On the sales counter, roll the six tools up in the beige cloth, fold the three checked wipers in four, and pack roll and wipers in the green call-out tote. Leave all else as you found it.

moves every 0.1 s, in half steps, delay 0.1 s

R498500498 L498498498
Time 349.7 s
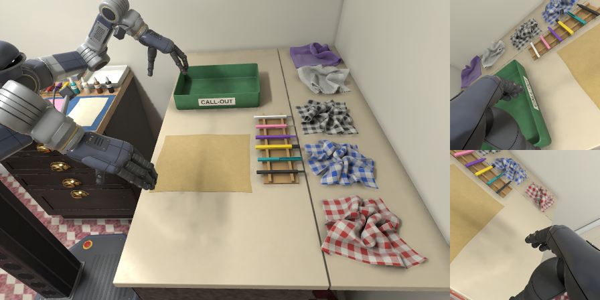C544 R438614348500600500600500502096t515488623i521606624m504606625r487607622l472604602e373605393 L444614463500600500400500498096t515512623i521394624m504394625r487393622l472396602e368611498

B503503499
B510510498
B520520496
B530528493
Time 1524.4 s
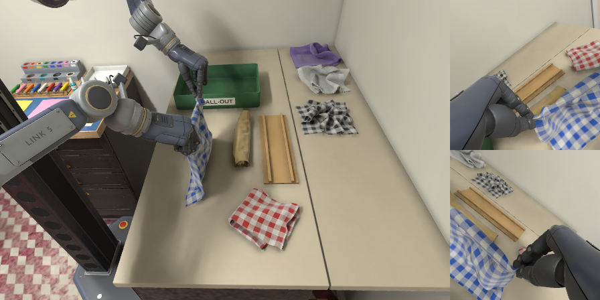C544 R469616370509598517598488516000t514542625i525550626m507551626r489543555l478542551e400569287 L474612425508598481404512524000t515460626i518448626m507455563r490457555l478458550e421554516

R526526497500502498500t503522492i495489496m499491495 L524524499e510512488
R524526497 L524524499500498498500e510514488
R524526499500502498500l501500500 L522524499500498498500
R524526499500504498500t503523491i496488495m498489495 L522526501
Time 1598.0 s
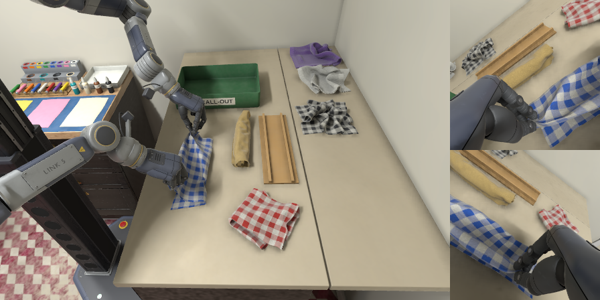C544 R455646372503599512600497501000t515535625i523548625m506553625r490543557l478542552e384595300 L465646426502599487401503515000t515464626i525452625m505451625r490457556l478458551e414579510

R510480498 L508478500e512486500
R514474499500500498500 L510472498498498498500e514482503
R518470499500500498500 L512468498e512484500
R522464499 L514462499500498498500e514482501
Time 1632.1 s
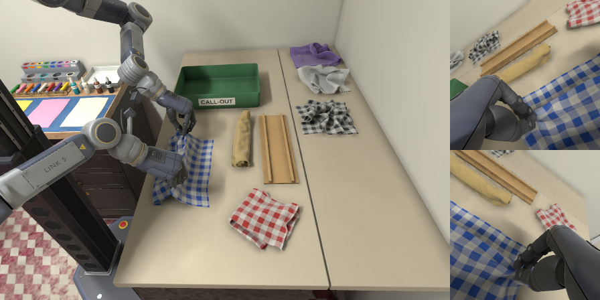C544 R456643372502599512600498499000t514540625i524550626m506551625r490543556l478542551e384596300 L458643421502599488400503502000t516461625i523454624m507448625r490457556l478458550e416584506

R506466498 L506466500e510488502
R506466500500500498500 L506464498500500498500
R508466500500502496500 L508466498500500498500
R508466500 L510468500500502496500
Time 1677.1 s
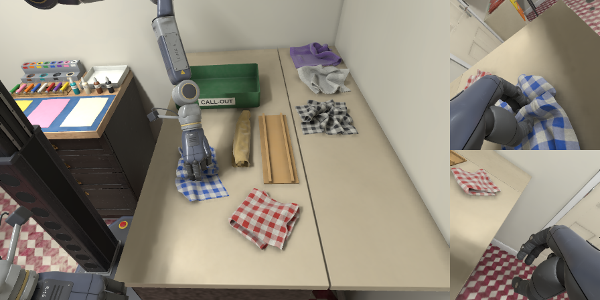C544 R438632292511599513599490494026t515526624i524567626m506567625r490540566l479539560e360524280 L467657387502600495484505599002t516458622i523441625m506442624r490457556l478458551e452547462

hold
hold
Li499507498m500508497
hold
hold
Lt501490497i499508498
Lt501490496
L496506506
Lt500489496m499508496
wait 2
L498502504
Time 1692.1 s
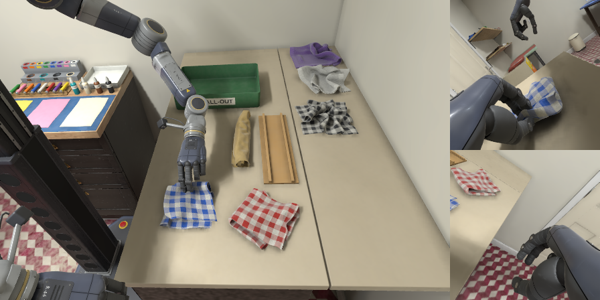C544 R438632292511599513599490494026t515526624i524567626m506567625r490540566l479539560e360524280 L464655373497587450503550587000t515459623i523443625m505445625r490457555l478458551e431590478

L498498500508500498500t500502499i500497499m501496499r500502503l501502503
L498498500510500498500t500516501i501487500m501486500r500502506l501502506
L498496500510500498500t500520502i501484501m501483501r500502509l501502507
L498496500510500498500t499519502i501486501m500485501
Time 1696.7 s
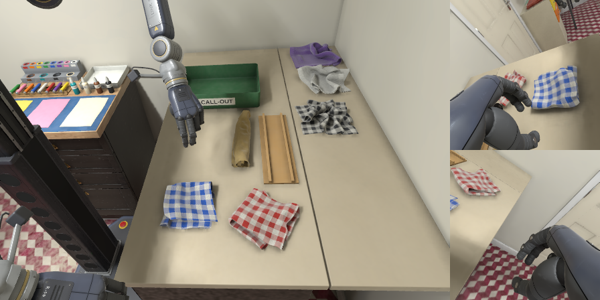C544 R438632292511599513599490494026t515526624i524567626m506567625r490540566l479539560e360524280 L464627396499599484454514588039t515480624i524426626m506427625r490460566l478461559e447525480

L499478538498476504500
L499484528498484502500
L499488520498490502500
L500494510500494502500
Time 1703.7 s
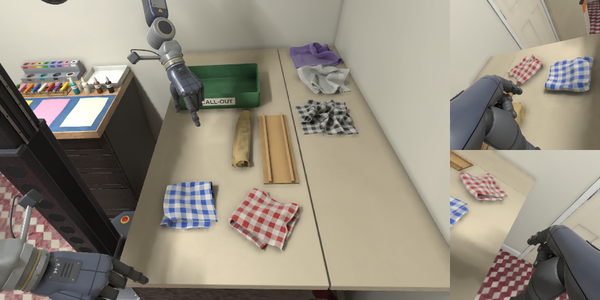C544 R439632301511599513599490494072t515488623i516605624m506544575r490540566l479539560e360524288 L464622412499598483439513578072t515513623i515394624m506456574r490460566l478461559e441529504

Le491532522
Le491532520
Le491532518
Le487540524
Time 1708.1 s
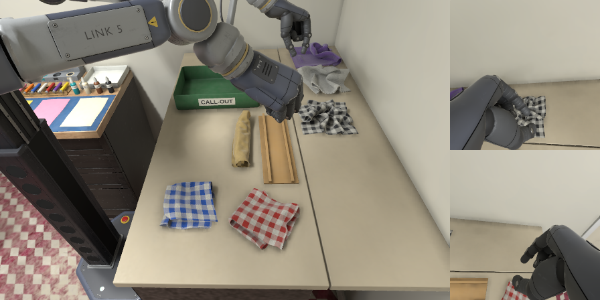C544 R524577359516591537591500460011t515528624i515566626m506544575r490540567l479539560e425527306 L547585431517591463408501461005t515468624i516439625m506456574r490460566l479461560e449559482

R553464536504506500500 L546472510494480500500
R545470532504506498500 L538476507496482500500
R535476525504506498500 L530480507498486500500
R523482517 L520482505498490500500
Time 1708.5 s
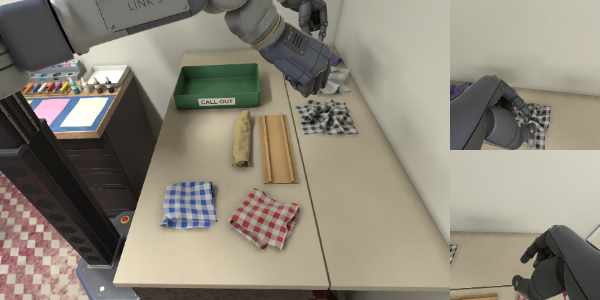C544 R534571366517590539590502456011t515528624i515566626m506544575r490540567l479539560e432527314 L556580432520590462413498450005t515468624i516439625m506456574r490460566l479461560e452552474

R514486513502502500500 L510488504498492500500
L502494502
hold
hold
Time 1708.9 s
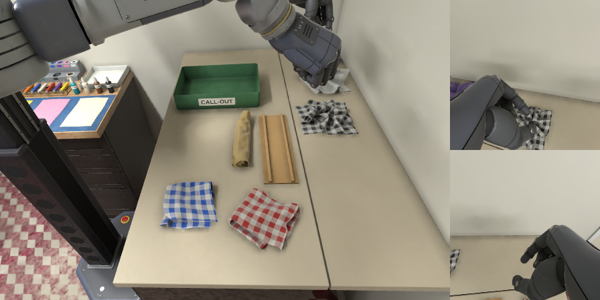C544 R537569368518590540589503455011t515528624i515566626m506544575r490540567l479539560e435527319 L559579433522590462416497446005t515468624i516439625m506456574r490460566l479461560e453548469

R498498502
hold
hold
hold
L494498502
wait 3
R496502500 L494502502
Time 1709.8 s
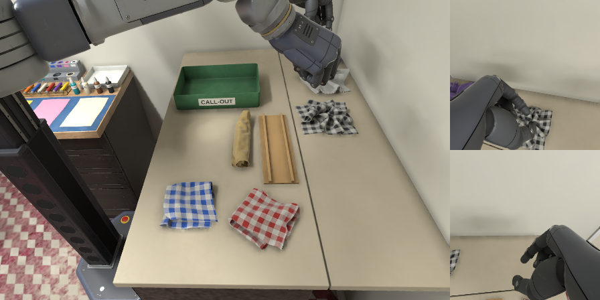C544 R537569368518590540589503455011t515528624i515566626m506544575r490540567l479539560e435527319 L559579433522590462416498446005t515468624i516439625m506456574r490460566l479461560e453548469

R496510500e504510506 L494510502e500508492
R498520502e504520506 L496520502e500518492
R498528502e504532506 L496528502e500526490
R498536502e504540504 L496536500e500534492
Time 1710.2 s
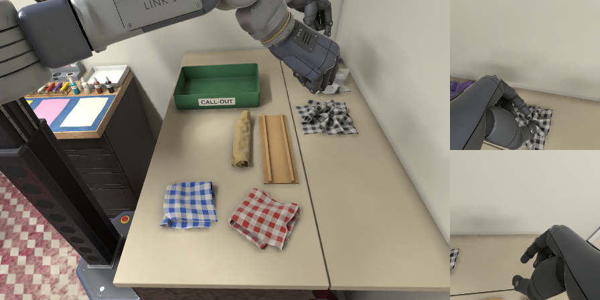C544 R537572368518590540589502455011t515528624i515566626m506544575r490540567l479539560e435529319 L559582433522590462416498446005t515468624i516439625m506456574r490460566l479461560e453550469

R496544500e504546504 L494544500e500540492
R496548500e504548504 L494548502e500542494
R496542500e504546504 L496542502e500540492
R496540502e504546506 L496540502e500538492
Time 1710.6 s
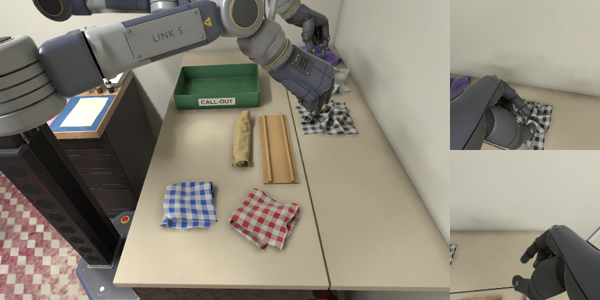C544 R537584368518590540589503455011t515528624i515566626m506544575r490540567l479539560e435540319 L559594433522590462416498446005t515468624i516439625m506456574r490460566l479461560e452562469

R496542502e506548506 L494542502e500540492
R496538502e506544506 L494538502e500538492
R498536502e504542506 L494538502e500538492
R498536500e504542506 L496536502e500536492
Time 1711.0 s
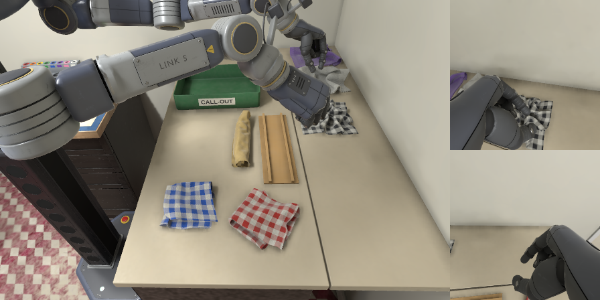C544 R537592368518590540589503455011t515528624i515566626m506544575r490540567l479539560e435547319 L559602433522590462416498446005t515468624i516439625m506456574r490460566l479461560e452569469

R496540500e504546504 L496538502e500538492
R496540500e504548504 L496540500e500540492
R498542502e504548506 L494542500e500542492
R498542502e506546506 L494542502e500542492
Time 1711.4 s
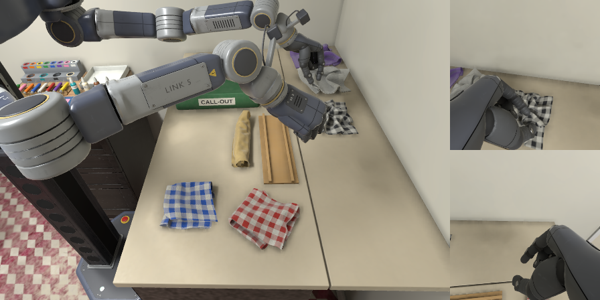C544 R537601368518590540589503455011t515528624i515566626m506544575r490540567l479539560e435557319 L559611433522590462416498446005t515468624i516439625m506456574r490460566l479461560e452578469

R496534502e504540504 L496536502e500534492
R496534502e504540504 L496536502e500532492
R496532500e504538506 L496532502e500532492
R498538500e504542506 L496536502e500536492
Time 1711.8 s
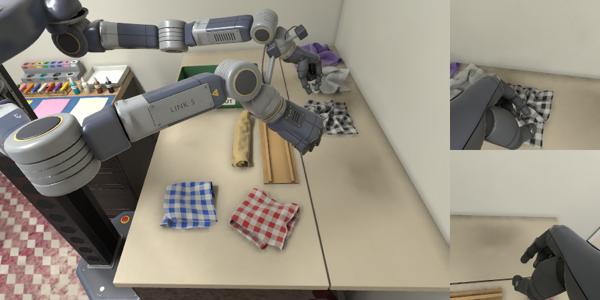C544 R537610368518590540589503455011t515528624i515566626m506544575r490540567l479539560e435566319 L559620433522590462416498446005t515468624i516439625m506456574r490460566l479461560e452587469

R498538500e504546506 L496538500e500538492
R496542502e504548504 L496544500e500542492
R496542502e504546504 L496542502e500542492
R498540502e504546504 L494540502e500540494
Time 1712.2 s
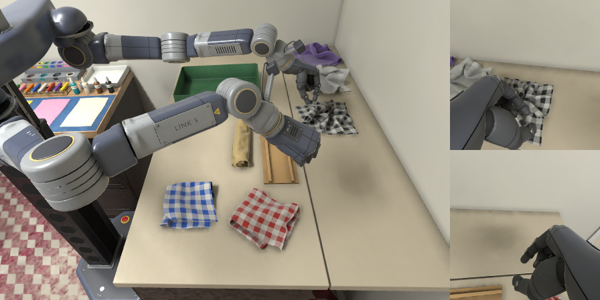C544 R537621368518590540589503455011t515528624i515566626m506544575r490540567l479539560e435577319 L559630433522590462416498446005t515468624i516439625m506456574r490460566l479461560e452598469

R498536502e504542504 L494534502e500534494
R496530500e504536504 L496530502e500530492
R496530500e504536506 L496530500e500530492
R498528500e504538506 L496528500e500532492
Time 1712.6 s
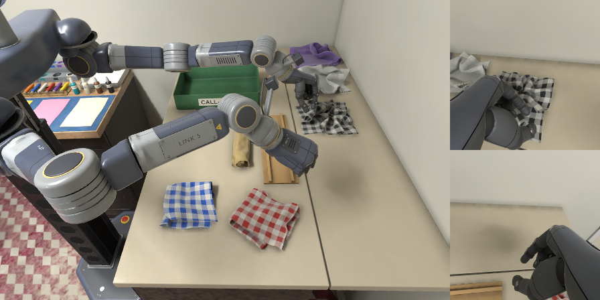C544 R537627368518590540589503455011t515528624i515566626m506544575r490540567l479539560e435583319 L559637433522590462416498446005t515468624i516439625m506456574r490460566l479461560e452604469

R498520502e504532506 L496520502e500526492
R498510502e504518506 L496510502
Re502506504
R496498502
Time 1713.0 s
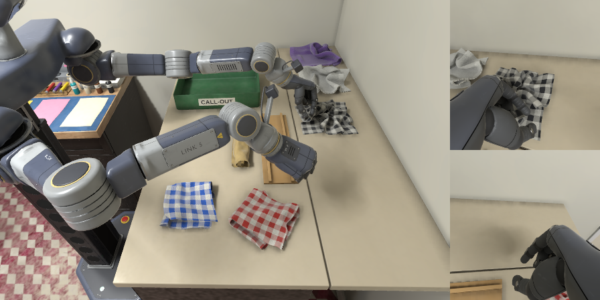C544 R537632368518590540589503455011t515528624i515566626m506544575r490540567l479539560e435589319 L559641433522590462416498446005t515468624i516439625m506456574r490460566l479461560e453610469

hold
hold
hold
R498502502 L496504500
R498504502 L496508500
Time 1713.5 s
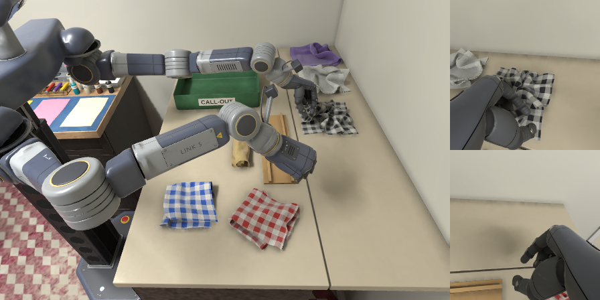C544 R537631368518590540589503455011t515528624i515566626m506544575r490540567l479539560e435589319 L559641433522590462416498446005t515468624i516439625m506456574r490460566l479461560e453610469

R500506502 L498516502
R502508502500502500500 L500522502
R504510504 L500526502
R504512504 L500528502
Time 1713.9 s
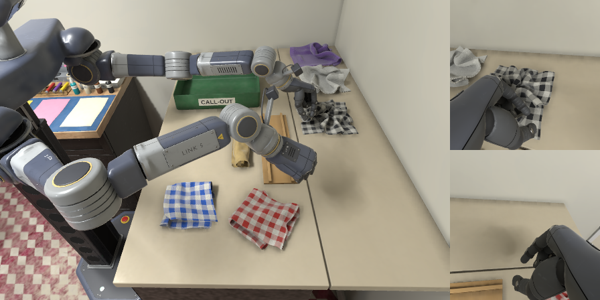C544 R538633368518590540589503454011t515528624i515566626m506544575r490540567l479539560e435589320 L559644433522590462416498446005t515468624i516439625m506456574r490460566l479461560e452612468

R504514502 L498528502500498498500
R504512502 L498526502
R504512502 L500526502
R504512504 L498524502502500500500
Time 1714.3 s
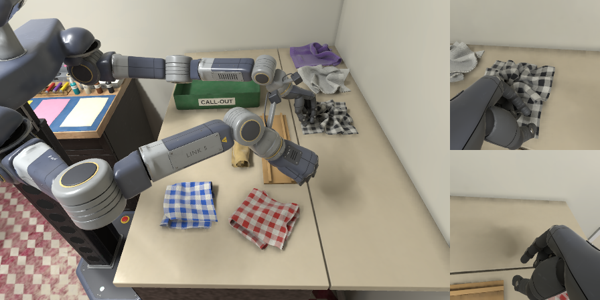C544 R539636369518590540589503454011t515528624i515566626m506544575r490540567l479539560e437591321 L560651433523590462416498445005t515468624i516439625m506456574r490460566l479461560e452615468

R504514504 L498518502
R504512504 L496514502
R504512502 L496510500
R504512502 L496506500
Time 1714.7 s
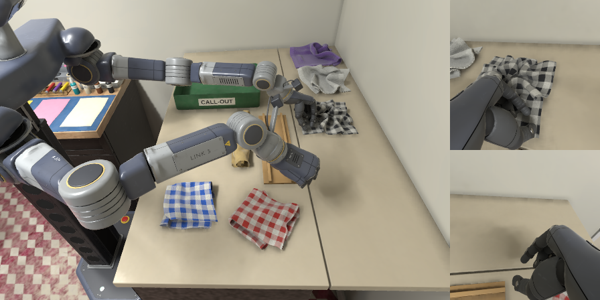C544 R541639369518590540589503454011t515528624i515566626m506544575r490540567l479539560e438593322 L560656433523590463416499445005t515468624i516439625m506456574r490460566l479461560e452616466

R502510502 L494504500
R502508504 L494506502
R500506504 L496504502
R500504502
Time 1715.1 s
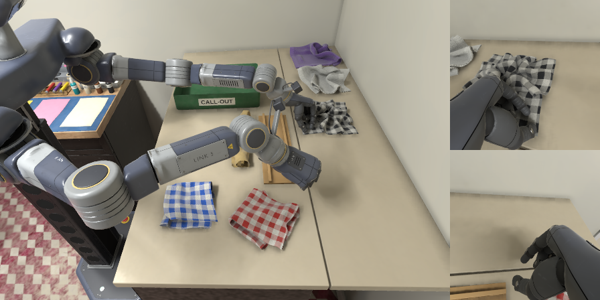C544 R542642370518590540589503454011t515528624i515566626m506544575r490540567l479539560e439595323 L560657433523590463416499445005t515468624i516439625m506456574r490460566l479461560e452617466

hold
L496500502
hold
hold
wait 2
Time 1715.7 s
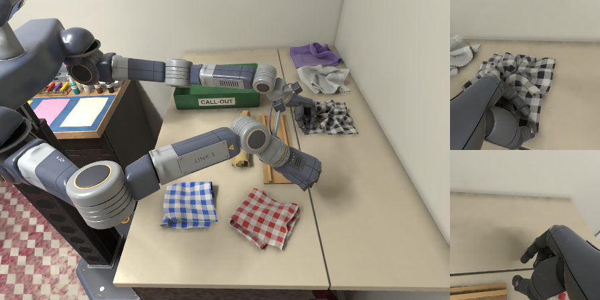C544 R542642370518590540589503454011t515528624i515566626m506544575r490540567l479539560e439596324 L561658433523590463416499446005t515468624i516439625m506456574r490460566l479461560e452617466

R496498500
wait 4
L496502500
hold
L496504500
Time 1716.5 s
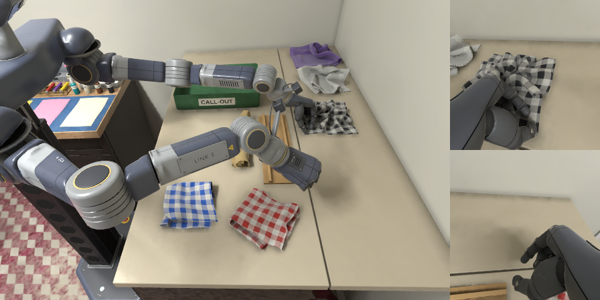C544 R542642370518590540589503454011t515528624i515566626m506544575r490540567l479539560e439596323 L561658433523590463416499445005t515468624i516439625m506456574r490460566l479461560e452617466

Lt499499500
hold
hold
L496506500
Li499499500
hold
hold
Lt499501501
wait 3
Lt499501500
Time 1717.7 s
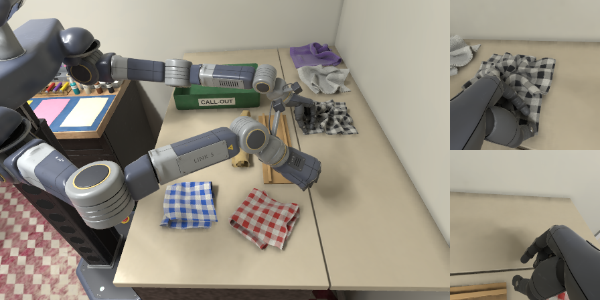C544 R542642370518590540589503454011t515528624i515566626m506544575r490540567l479539560e439596323 L561658433523590463416499446005t515467625i515439625m506456574r490460566l479461560e452617465

L498506500498500502500
hold
L496506500498500504500t499501500
R498498500 L496506500498500504500
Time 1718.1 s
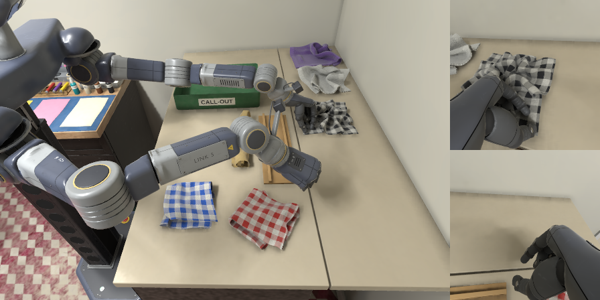C544 R542642370518590540589503454011t515528624i515566626m506544575r490540567l479539560e439596323 L561658433521590461416496446005t515468625i515439625m506456574r490460566l479461560e452615464

L496506500498500504500
L496506500498500504500i500499500
L494506500496500504500i500499501
L494506498498500504500t500500499
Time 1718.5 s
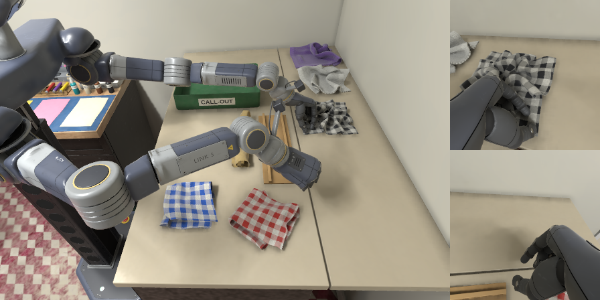C544 R542642369518590540589503454011t515528624i515566626m506544575r490540567l479539560e439596323 L561658433519589460416493446005t514468625i516440625m506456574r490460566l479461560e452613461

hold
Li499497501
L492506500
Li499496501
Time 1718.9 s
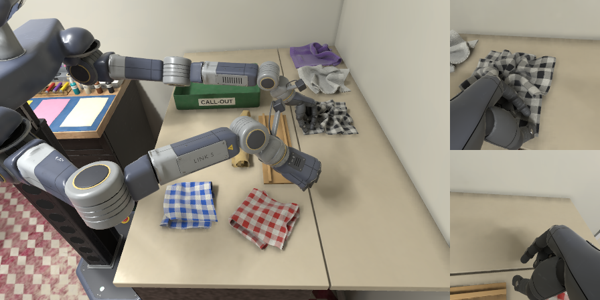C544 R542642370518590540589503454011t515528624i515566626m506544575r490540567l479539560e439596323 L561658433518590460416493446005t515468624i516441625m506456574r490460566l479461560e452612459

hold
Li499496501
L492508498i499495501
L492508498500500500500
L490508496500502500500
L490508494500502500500
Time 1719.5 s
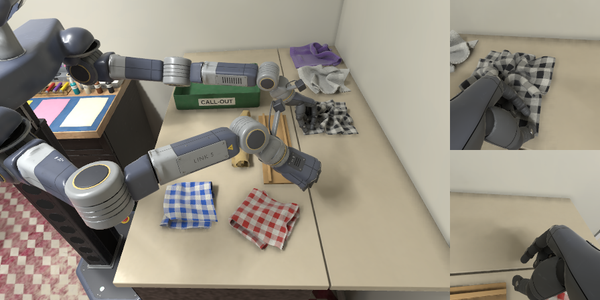C544 R542642370518590540589503454011t515528624i515566626m506544575r490540567l479539560e439596323 L561657433519590460416494446006t515468624i515439626m506456574r490460566l479461560e452613461

L490508494500502498500i499496500
L490508492
L490506490500502500500
L488506488i500499500
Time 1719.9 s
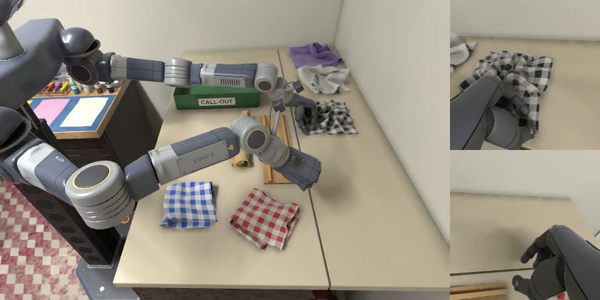C544 R542642370518590540589503454011t515528624i515566626m506544575r490540567l479539560e439596323 L560657432520589460416495446007t515468624i515437626m506456574r490460566l479461560e452615463

L488506488500502500500
L491504486i500501500
L491504486500504502500t501500500
L491502484t501493499i501508498m500500498r500500498l500499499
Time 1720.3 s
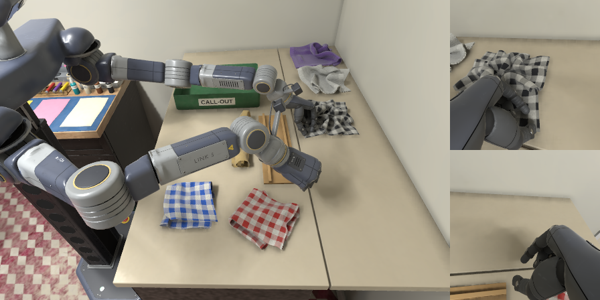C544 R542642370518590540589503454011t515528624i515566626m506544575r490540567l479539560e439596323 L560658429520589460415496447007t515468624i515436625m506456574r490460566l479461560e452616464

L491504486t502487496i502514495m500500497r500500497l501500497
L491502486500502500500t502485495i503516494m500500497
L491500486500504500500t501494498i501506498m500500497r500500497l501500497
L491500484t499500500i500500501m500500497r500500497l501500497
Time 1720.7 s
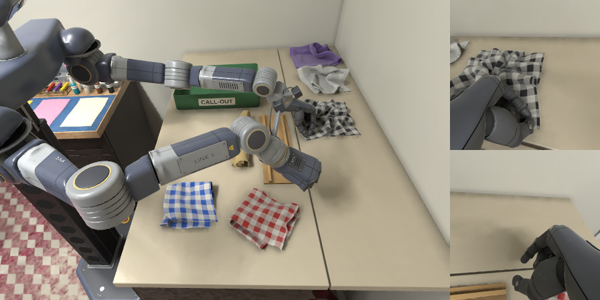C544 R542642369518590540589503454011t515528624i515566626m506544575r490540567l479539560e439596323 L558658425519590460414495450000t516459621i517447622m506456571r490460564l479461557e452617462

L493502484500502500500t500498500i500501500m500500497
L493506484500502500500t499500500i500501500m500500497r500500497l500500498
L493508484500502500500t499503501i499498501m500500497l500500498
L493506486500502500500i499497501m500500497r499499498l500499499
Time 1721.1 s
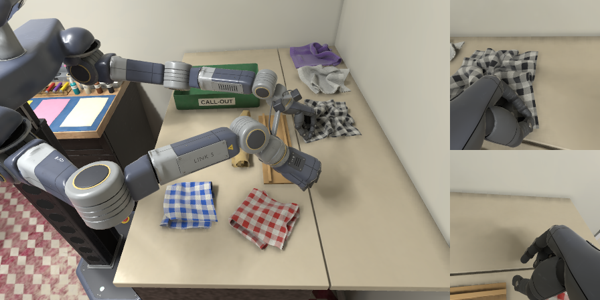C544 R542642369518590540589503454011t515528624i515566626m506544575r490540567l479539560e439596323 L558658421518590460413496451000t516458621i517446623m506456568r491460560l479461554e452616459

L490504488t499504502
L490504490500502502500i499497501m500500501r499498500l500499500
L492504492i499497501r500499501l500499501
L492506494498502500500t499504501i499497501m500500502l500500502
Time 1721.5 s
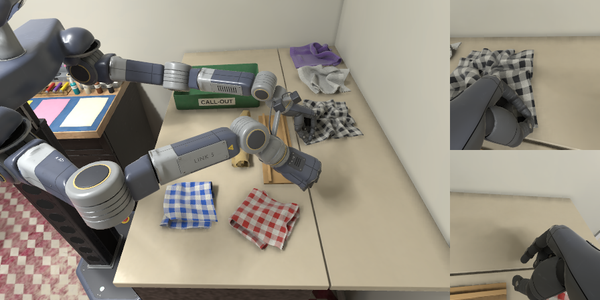C544 R542642370518590540589503454011t515528624i515566626m506544575r490540567l479539560e439596323 L557658419517590460412496452000t516460622i516445623m507456566r490459559l479460553e452616459

L494506498t499505501m500500502r500500502
Li499497501m500500503r500501502l500501502
Li499496502r500501502l500501502
Lm500500503r500500502
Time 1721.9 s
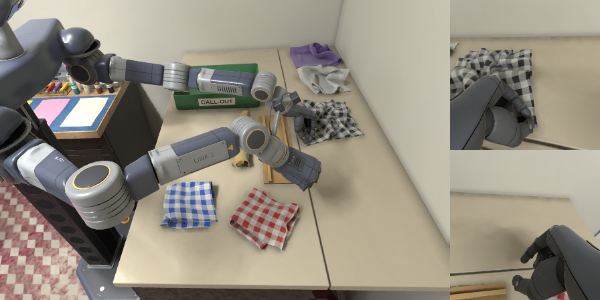C544 R542642370518590540589503454011t515528624i515566626m506544575r490540567l479539560e439596323 L557658418517589459412496453000t516461622i516445623m507456569r490459562l478460556e452617459

Lt499504502r500500502l501500502
L494508498
L494508494m500500501
L492508490500502502500t500501501i500497501r500500501
L490506488
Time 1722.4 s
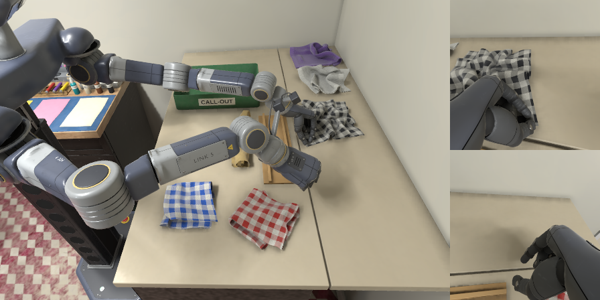C544 R542642370518590540589503454011t515528624i515566626m506544575r490540567l479539560e439596323 L557658417517589459412496453000t515463624i516443625m507456572r490459564l479461558e452616459

L490506488500502500500i500499500
L491506486500504500500m500500501
L488504488
L489504486500502502500
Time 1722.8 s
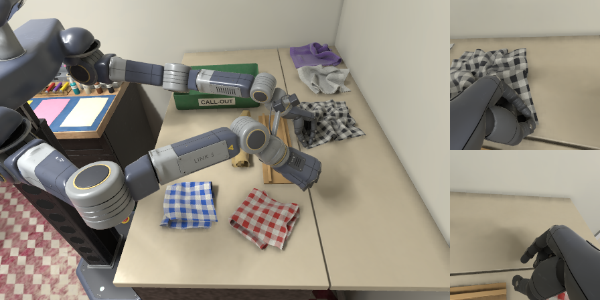C544 R542642370518590540589503454011t515528624i515566626m506544575r490540567l479539560e439596323 L556658414516589459411496455000t516462624i516442625m507456573r490459564l479461558e452617458

L490504488500502500500
L491502486500504500500
L491502486
L491502484498502500500l500500501
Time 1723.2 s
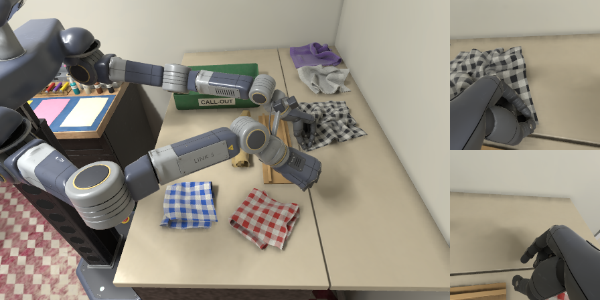C544 R542642370518590540589503454011t515528624i515566626m506544575r490540567l479539560e439596323 L555658412516590459410496457000t516462624i516442625m507456573r490459564l479461558e451617457

L491502486498502500500
L490502488500502500500
L490502488500504500500
L490500488
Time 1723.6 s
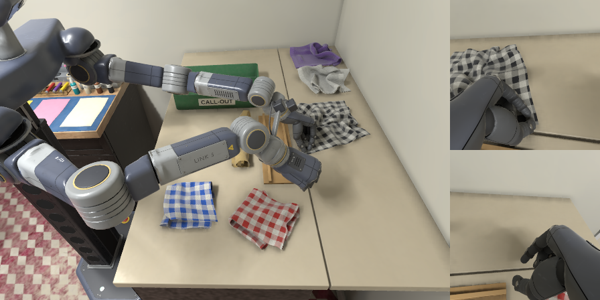C544 R542642370518590540589503454011t515528624i515566626m506544575r490540567l479539560e439596323 L554658408515589458409496458000t516462624i516442625m507456573r490459565l479461559e451617456

L491500486500502500500
L493500486500502500500
L493500486500502500500
L491500486498504500500
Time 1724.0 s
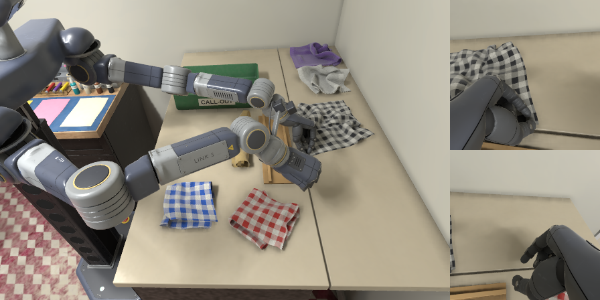C544 R542642370518590540589503454011t515528624i515566626m506544575r490540567l479539560e439596323 L553658405514589458408496460000t516463624i516442625m507456573r490459565l479461559e451617454

L490500490
L492500494
L494500494
L494500496500502500500
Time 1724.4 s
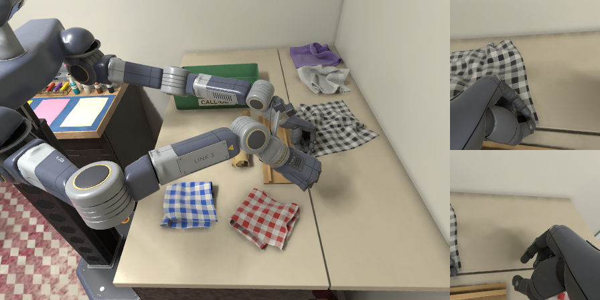C544 R542642370518590540589503454011t515528624i515566626m506544575r490540567l479539560e439596323 L552658402514589457408495462000t516463624i516442625m507456573r490459565l479461559e451617453

hold
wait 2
Rt500502500i501496499m500500499r500500499
Rt500507499i501491498m500500498r500500498l500500499 L496498502
Rt500503500i500496499m500500499r500500499l499500500 L496496502
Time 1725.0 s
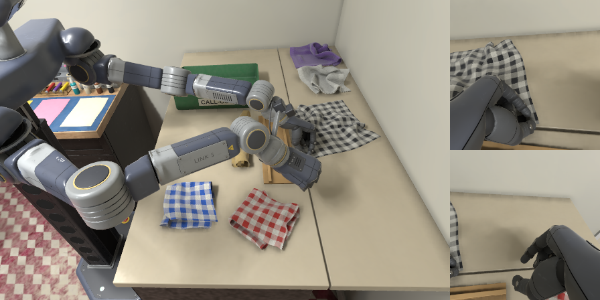C544 R542642370518590540589503454011t515529624i515565626m506544575r490540566l479539560e439596323 L552658402513589457407495462000t516463624i516442625m507456573r490459565l479461559e451617453

Rt500507498i500493498m500500498r500500498l500500499 L496492502502500498500
R498498502t499497501i499504501m500500501r500500501l500500501 L494488502
L494486502t499504500i499496501m500500501r500500501l500500501
Rt500496501 L496484504
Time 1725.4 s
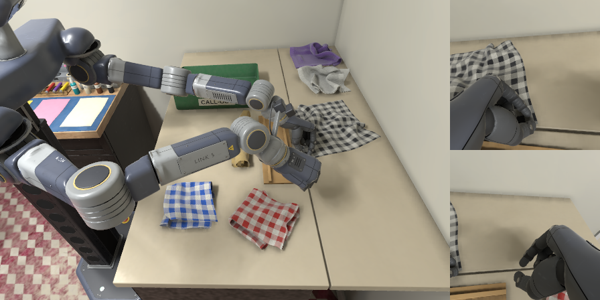C544 R542642369518590540589503454001t515535623i516558624m506544573r490540565l479539559e439596323 L552657402514590458407496462000t515464624i516442625m507456573r490459565l479461559e451617453

L496484504
R498498502 L496484506502500498500i500499500
L496484510t500501500
L495482516502500500500
